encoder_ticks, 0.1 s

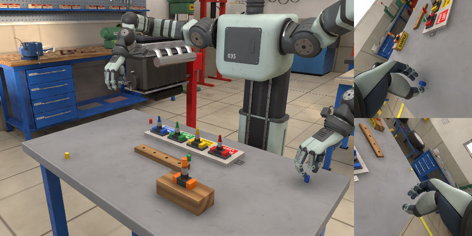R joints 156 87 34 123 62 5 -69, 431 -348 154, 0 1 -100, 97 26 0, 22, tips 12 22 104, 20 56 105, 5 57 105, -8 34 55. L joints 151 50 -33 125 -20 2 -86, 364 352 35, -1 -1 -100, -86 50 0, 26, tips 13 -20 105, 20 -59 105, 5 -58 105, -8 -33 55. Torso joints 766. Base. Camera 1074 538 411, -70 -63 -34, -67 74 0
3823,3036,2438,3453,2757,2102,1261,22,12,22,104,20,56,105,5,57,105,-8,34,55,3761,2620,1677,3474,1826,2069,1066,26,13,-20,105,20,-59,105,5,-58,105,-8,-33,55,766,0,0,2048

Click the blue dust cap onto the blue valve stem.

3823,3036,2438,3452,2757,2102,1261,22,12,22,104,20,56,105,5,57,105,-8,34,55,3732,2639,1694,3465,1824,2084,1051,10,13,-28,105,20,-49,105,5,-48,105,-8,-34,55,766,0,0,2048
